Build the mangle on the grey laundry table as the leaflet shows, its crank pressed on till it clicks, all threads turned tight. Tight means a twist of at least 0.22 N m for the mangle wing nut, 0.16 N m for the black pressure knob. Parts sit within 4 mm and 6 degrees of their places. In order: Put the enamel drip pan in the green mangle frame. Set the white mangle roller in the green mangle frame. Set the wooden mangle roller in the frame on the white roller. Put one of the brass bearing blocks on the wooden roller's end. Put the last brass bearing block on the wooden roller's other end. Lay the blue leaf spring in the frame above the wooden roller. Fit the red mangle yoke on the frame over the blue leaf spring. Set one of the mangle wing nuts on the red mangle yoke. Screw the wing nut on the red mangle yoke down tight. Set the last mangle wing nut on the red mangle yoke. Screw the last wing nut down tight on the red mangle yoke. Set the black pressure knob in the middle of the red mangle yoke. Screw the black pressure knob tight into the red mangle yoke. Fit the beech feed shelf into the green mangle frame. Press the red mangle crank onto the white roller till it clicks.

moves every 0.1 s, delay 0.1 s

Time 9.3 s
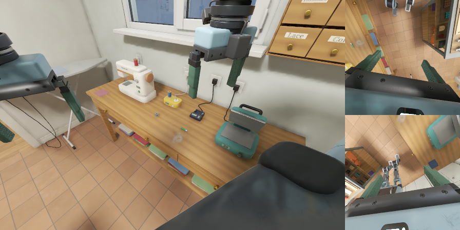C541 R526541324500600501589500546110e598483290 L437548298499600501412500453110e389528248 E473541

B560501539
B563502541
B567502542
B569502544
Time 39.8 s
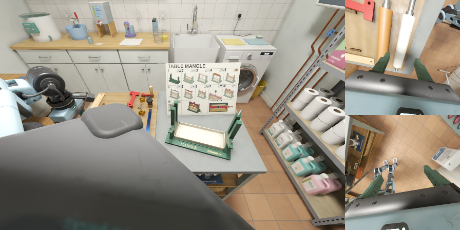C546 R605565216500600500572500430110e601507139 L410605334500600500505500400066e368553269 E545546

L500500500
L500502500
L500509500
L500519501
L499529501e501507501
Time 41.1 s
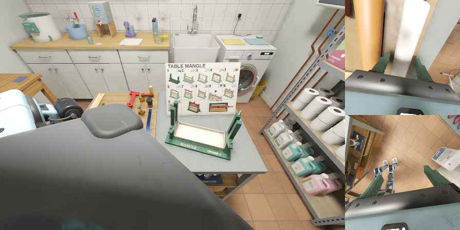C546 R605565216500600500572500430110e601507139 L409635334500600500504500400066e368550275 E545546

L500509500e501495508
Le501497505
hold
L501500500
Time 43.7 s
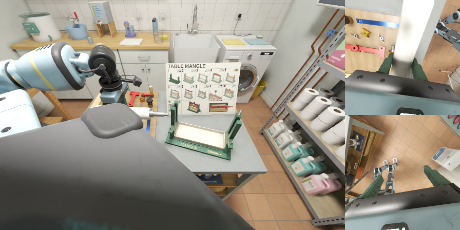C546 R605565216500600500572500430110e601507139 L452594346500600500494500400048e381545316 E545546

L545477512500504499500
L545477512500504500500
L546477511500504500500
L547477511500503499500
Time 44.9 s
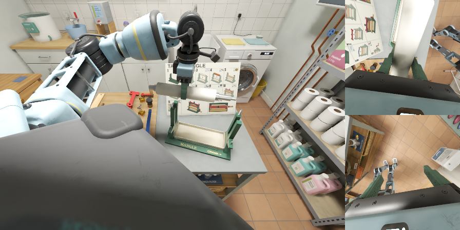C546 R605565215500600500572500430110e601507139 L515577355500600499477499403048e440541353 E545546

L540513491500503499500e537503500
L531516493500503500500e528506499
L519519496e516508499
L507523498e505510500
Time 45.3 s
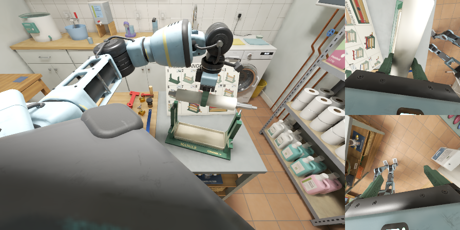C546 R605565216500600500572500430110e601507139 L533583351500600500472500404048e457543354 E545546

L501519500e498508500
L499511500e497505500
L499503500e498502500
Le499501500
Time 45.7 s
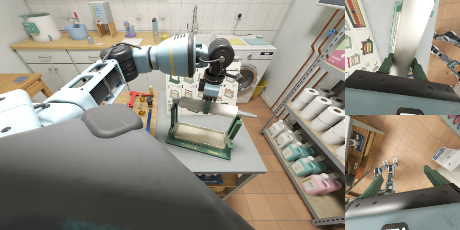C546 R605565216500600500572500430110e601507139 L535592351500600500472500404048e458546353 E545546

hold
hold
L499501498
L499504497
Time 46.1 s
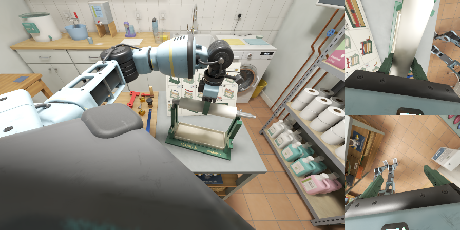C546 R605565216500600500572500430110e601507139 L535593351500600500472500404048e458547354 E545546

L499506498
L500507499
L500510500
L499515500
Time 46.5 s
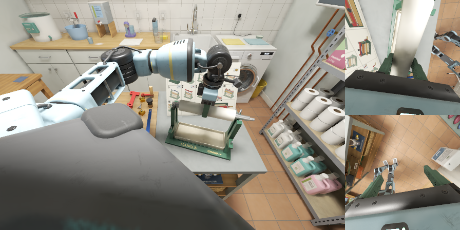C546 R605565216500600500572500430110e601507139 L535596351500600500472500404048e458549354 E545546

L499523499
L500531499
L500535499
L500535499e500513499
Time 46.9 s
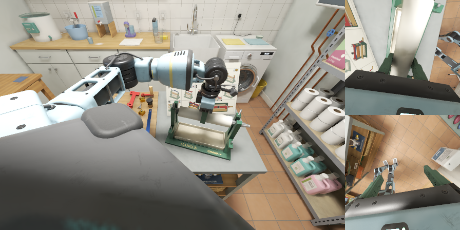C546 R605565216500600500572500430110e601507139 L535607351500600500472500404048e458554353 E545546

L499529499e501510499
L499523499e501509499
L500515498e501507499
L500509498e501505499
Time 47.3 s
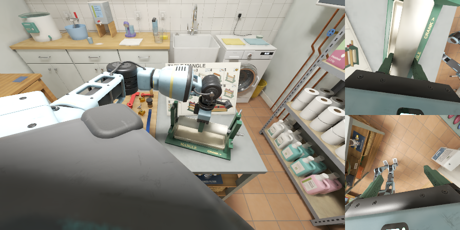C546 R605565216500600500572500430110e601507139 L535621351500600500472500404048e458559352 E545546

L500503498e501502499
hold
hold
hold
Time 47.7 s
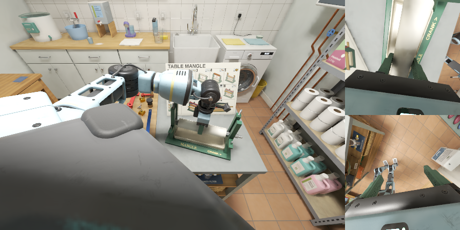C546 R605565216500600500572500430110e601507139 L535625351501600500472500404048e458561352 E545546

L500500499500500500511
L500498500
L499489501
L499479501
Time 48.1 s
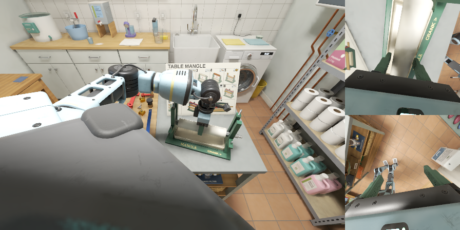C546 R605565216500600500572500430110e601507139 L535624351501600500472500404059e458561353 E545546

L500466500
L500456500
L499450500
L499448500
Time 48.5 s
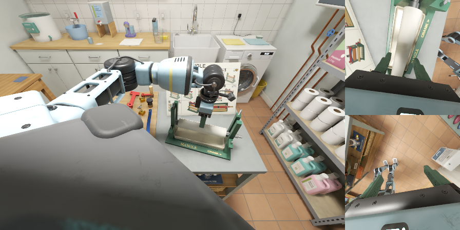C546 R605565216500600500572500430110e601507139 L535608351501600500472500404059e457555353 E545546

L494449501e496475502
L486451501500499500507
L471462501500498500500
L457475502500496500500
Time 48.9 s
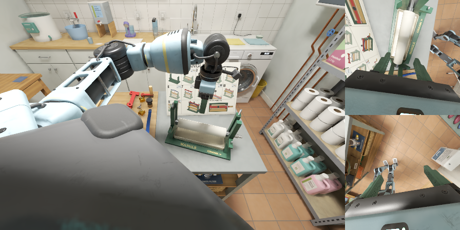C546 R605565216500600500572500430110e601507139 L530586351501600500473501404066e454545354 E545546

L449489503499495500500
L447497503499496500500
L447503502500497501500
L447504502500497501500
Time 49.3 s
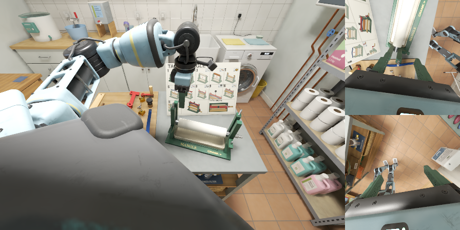C546 R605565216500600500572500430110e601507139 L508582352501600500479500402066e435543352 E545546

L447506502500496501500
L447508502500495501500
L447510502500496500500
L448512502499496500500
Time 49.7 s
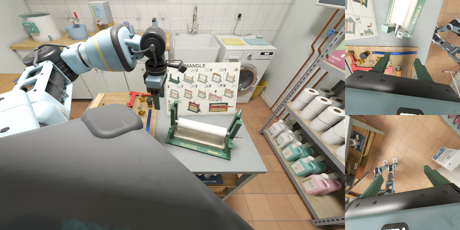C546 R605565216500600500572500430110e601507139 L485585352501600500485501401066e412544344 E545546

L448513502500496500500
L449513502500496500500
L449513502500496501500
L449514502500496501500e467499461
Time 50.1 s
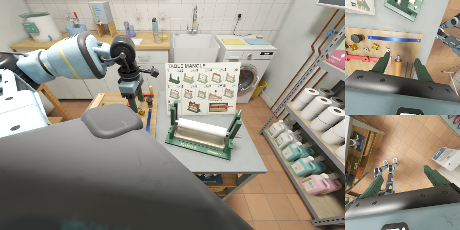C546 R605565216500600500572500430110e601507139 L462591353501600500491500400066e391544329 E545546

L449514503500496500500e470500459
L448513503500496500500e473499458
L448513502500496501500e477498459
L449512502500496500500e481498461
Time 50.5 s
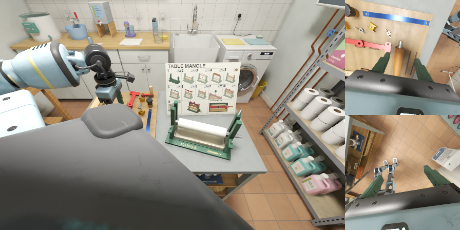C546 R605565216500600500572500430110e601507139 L439597354501600500497500400066e378544310 E545546

L450513502500496500500e486498465
L452513503500496500500e489498469
L459511502500497501500e493499477
L467508501
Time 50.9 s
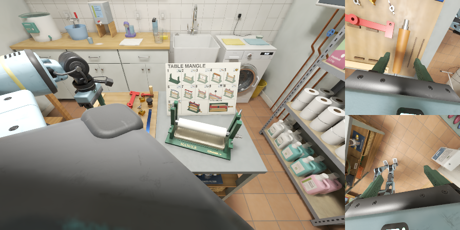C546 R605565216500600500572500430110e601507139 L418603355501600500503500400066e371543295 E545546

L476506501500498500500
L485504501
L493502501
hold
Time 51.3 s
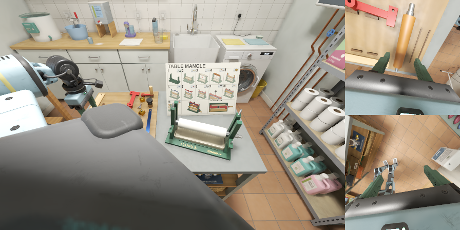C546 R605565216500600500572500430110e601507139 L409605355501600500505500400066e369542289 E545546

L500500500
hold
L500501500
L500509500
L501518499501500501500
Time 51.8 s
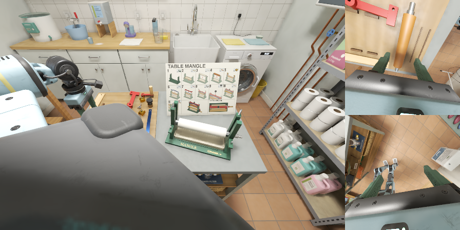C546 R605565216500600500572500430110e601507139 L408606355501600500505500400066e369542289 E545546

L501528499e501505503
L501536499e501507505
L500539500e502506509
L499538500e502504509
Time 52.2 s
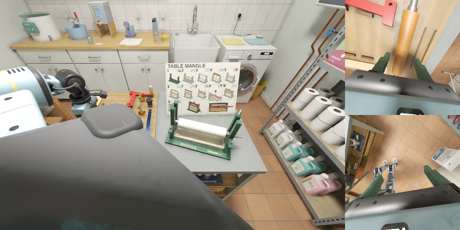C546 R605565216500600500572500430110e601507139 L409619355500600500505500400066e370544290 E545546

L500533500e503504510
L500526499e503504509
L500519500e502503507
L500514500e502502506
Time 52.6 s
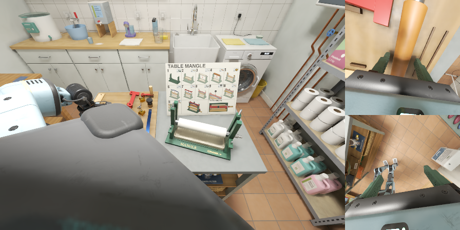C546 R605565216500600500572500430110e601507139 L409633355500600500505500400066e371546294 E545546

L500512500e502502505
L500510500e501502503
hold
L500501500
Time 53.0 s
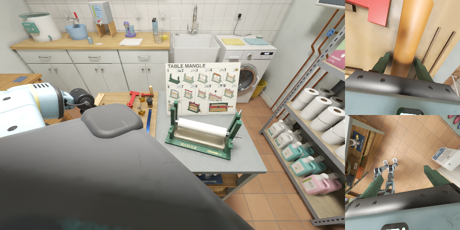C546 R605565216500600500572500430110e601507139 L409638355500600501505501400066e372547297 E545546

hold
L500500500500500500472
hold
hold
hold
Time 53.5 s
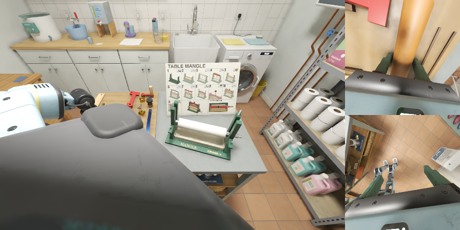C546 R605565216500600500572500430110e601507139 L409638355500600501505501400049e372547297 E545546

hold
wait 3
L500489500
L501477500
L503463500e496495487
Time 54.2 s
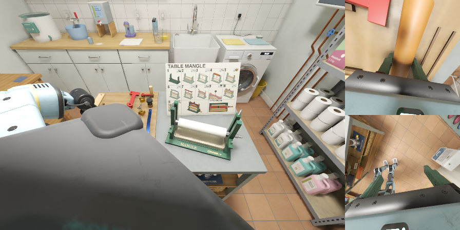C546 R605565216500600500572500430110e601507139 L409637354500600500505500400048e371546296 E545546

L506452499e496496486
L515450497e498496492
L526454495500501500500e500496501
L538464492500503500500e503498511
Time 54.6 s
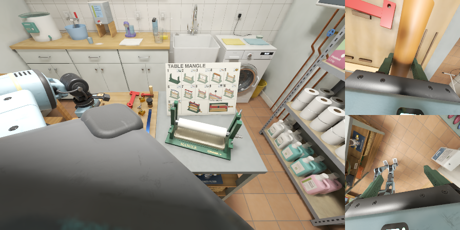C546 R605565216500600500572500430110e601507139 L412618354500600501505501400048e370544291 E545546

L546471491500505500500e507500521
L549477490500505500500e510501527
L550479490500504500500e512502531
L550480489500504500500e515503535
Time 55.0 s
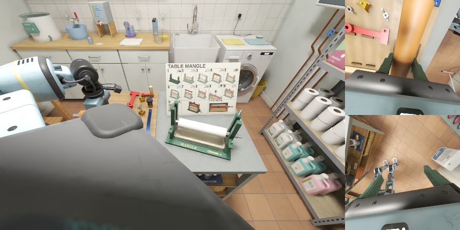C546 R605565216500600500572500430110e601507139 L430606350499600501499501400048e373544299 E545546

L550480489500504499500e520503538
L549480490500504499500
L550480489499504500500
L550480489500504500500
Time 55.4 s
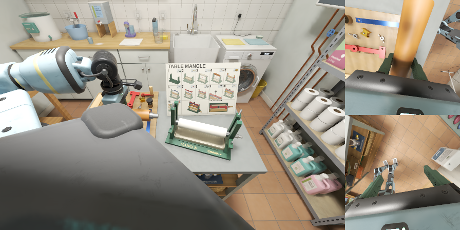C546 R605565216500600500572500430110e601507139 L452598346499600501494501400048e381545316 E545546

L550480489500504500500
L550480490500504499500
L549480491500504499500
L550481492500505500500
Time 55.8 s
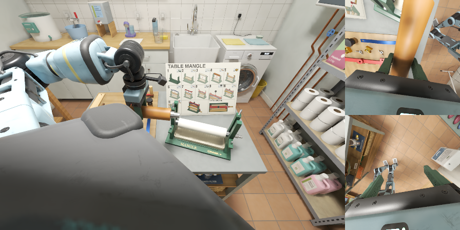C546 R605565216500600500572500430110e601507139 L474590342499600501488501401048e398545335 E545546

L551483494500505500500e554493530
L552485499500504499500e554492524
L553487503500503499500e554492519
L552491507500504500500
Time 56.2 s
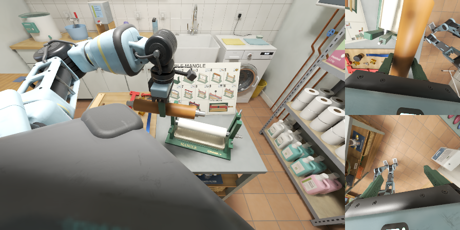C546 R605565216500600500572500430110e601507139 L496583340499600501481501402048e421542348 E545546

L551494512500504500500
L551497515500504499500
L549498517500503499500
L544501516500503499500
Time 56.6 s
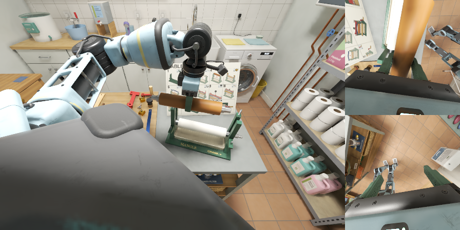C546 R605565216500600500572500430110e601507139 L519581344499600500476500403048e444541353 E545546

L536506514501503500500
L522515509501502500500e519504499
L510522505e506507500
L502520503e499508501
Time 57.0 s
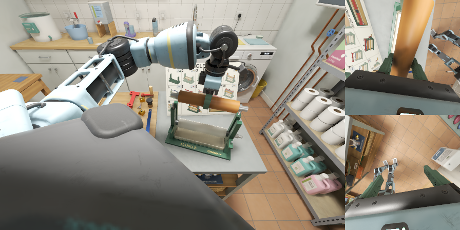C546 R605565216500600500572500430110e601507139 L534584350499600501472500404048e458542353 E545546

L499514501e498506500
L499505500e498503500
Le499500500
hold
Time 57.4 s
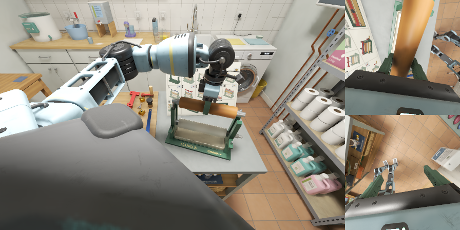C546 R605565216500600500572500430110e601507139 L535591350500600501472501404048e459545353 E545546

hold
hold
L500498499
L500500499
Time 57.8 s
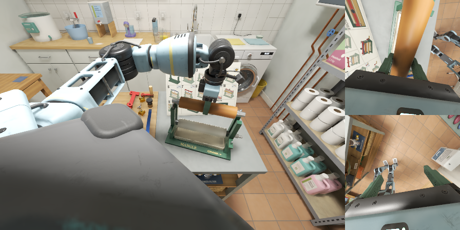C546 R605565216500600500572500430110e601507139 L535591350500600501472501404048e458545354 E545546

L499503499499500500500
L498505500
L499506500
L500508500
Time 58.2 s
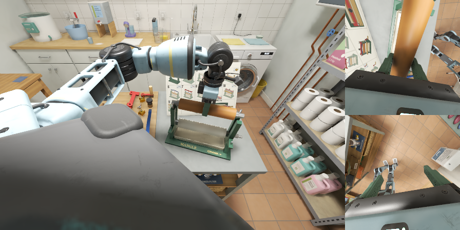C546 R605565216500600500572500430110e601507139 L535594350500600500472500404048e458546354 E545546

L500509499
L500514499
L499522500
L499527499
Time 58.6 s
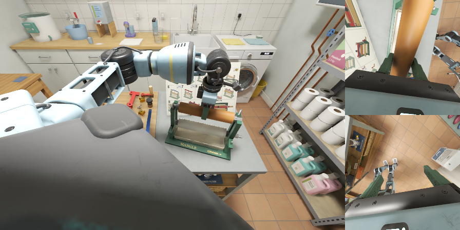C546 R605565216500600500572500430110e601507139 L535600350499600500472500404048e458548354 E545546

L500524499
L500519499
L499513499
L499507499
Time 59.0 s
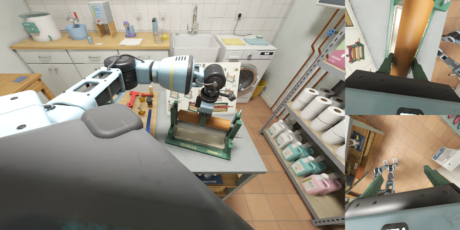C546 R605565216500600500572500430110e601507139 L535611350499600500472500404048e458554353 E545546

hold
hold
L500498499
hold
L500500499500500500511
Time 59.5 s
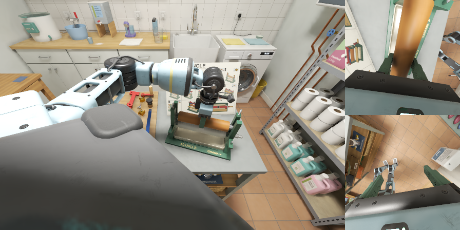C546 R605565216500600500572500430110e601507139 L535613350500600500472500404048e457555353 E545546

L500499500
L500494501501500501500
L500484501
L500472500e500484501
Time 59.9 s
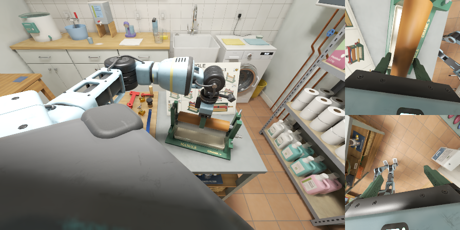C546 R605565216500600500572500430110e601507139 L535611351500600501472501404059e458554353 E545546

L500460500
L496453502
L490450505
L482458510500494500491
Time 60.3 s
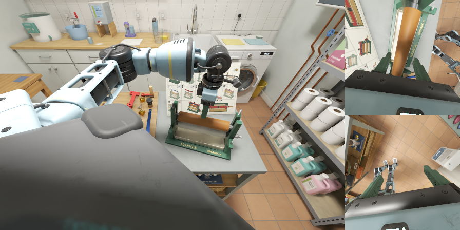C546 R605565216500600500572500430110e601507139 L534593351500600501472501404059e457547354 E545546

L473471514500484500500
L463485518499478500500
L456493522500476500500
L453499524500475501500
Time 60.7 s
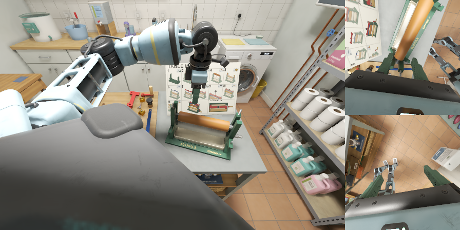C546 R605565216500600500572500430110e601507139 L520582358500600500496500400050e447542354 E545546

L451501524500475501500
L451502524500475500500e456499490
L452505524500474500500
L453509523500473501500
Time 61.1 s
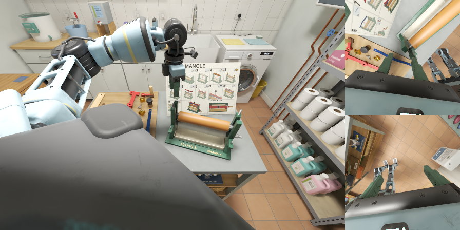C546 R605565216500600500572500430110e601507139 L499583368500600500534500406050e428542351 E545546

L455515522500472501500
L456519522500475500500
L457524522500481500500
L460529520500485500500
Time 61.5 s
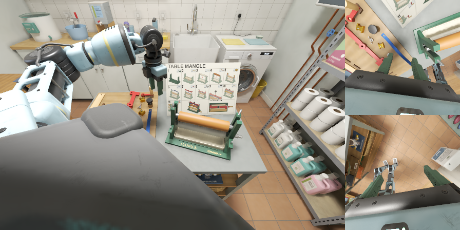C546 R605565216500600500572500430110e601507139 L479590378500600500567500426050e412545345 E545546

L463534518501486501500
L466537517501486501500
L469539516500486500500
L473537513500488500500
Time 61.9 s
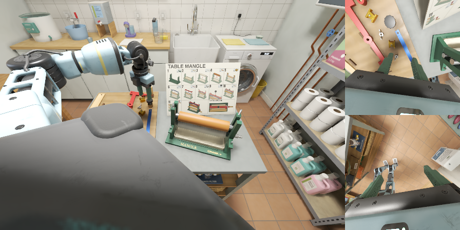C546 R605565216500600500572500430110e601507139 L463605386499600500582500442050e403547339 E545546

L479532510501490500500
L484524508501492500500
L489516505500494500500
L494509503500497500500
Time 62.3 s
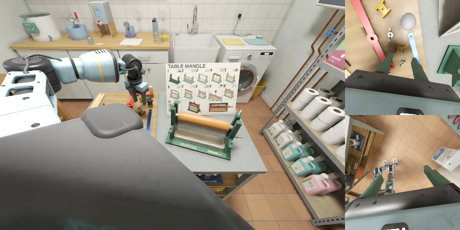C546 R605565216500600500572500430110e601507139 L455618390500600500589500455050e400548337 E545546

hold
hold
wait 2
L501510500
L501520499500499499500
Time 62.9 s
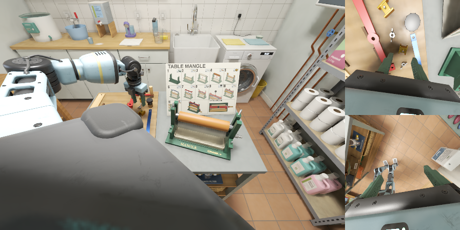C546 R605565216500600500572500430110e601507139 L454619390499600500590500456050e400549337 E545546

L501526499
L501526500501499500500
L500523500
L500517500
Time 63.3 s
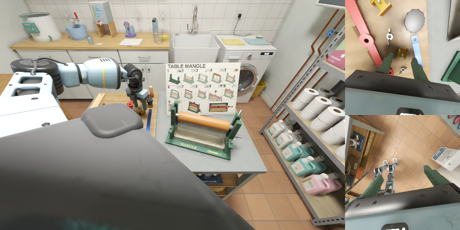C546 R605565216500600500572500430110e601507139 L454630390500600500590500457050e402551338 E545546

L500513500
L500510500
L500506500
hold
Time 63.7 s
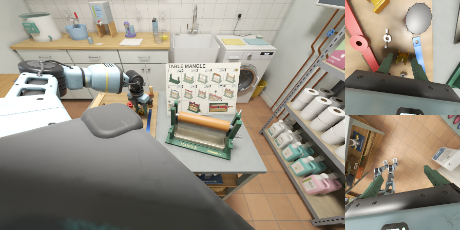C546 R605565216500600500572500430110e601507139 L454636390500600500590500457050e403552339 E545546

hold
L500499500500500500467
hold
hold
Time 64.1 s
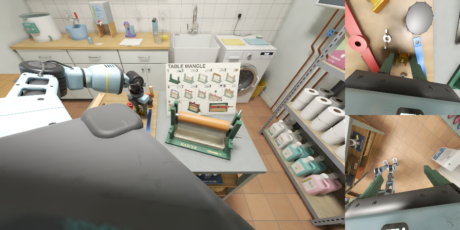C546 R605565216500600500572500430110e601507139 L454636390500600500590500457037e404552339 E545546

hold
hold
hold
L500490500
L501478500
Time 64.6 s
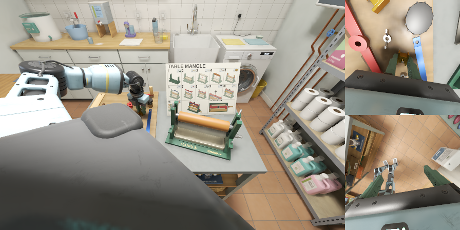C546 R605565216500600500572500430110e601507139 L454636390500600500590500457027e404552339 E545546

L502465499
L504456498
L512453495
L520455491
